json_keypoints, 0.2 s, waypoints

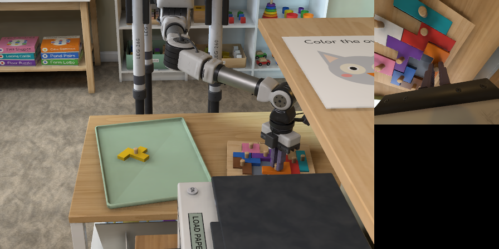R 808 327 48, 0 0 -100, 79 61 0, 12. Base. Camera 2071 99 903, -87 -2 -50, -3 100 1
{"arm": {"points": [807.6, 326.9, 167.9, 795.6, 317.5, 47.9, 820.7, 336.9, 48.0]}, "base": [0.0, 0.0, 0.000]}

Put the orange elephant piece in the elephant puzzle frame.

{"arm": {"points": [807.8, 326.9, 160.9, 800.3, 321.2, 40.8, 816.2, 333.3, 40.9]}, "base": [-0.6, 0.2, 0.000]}
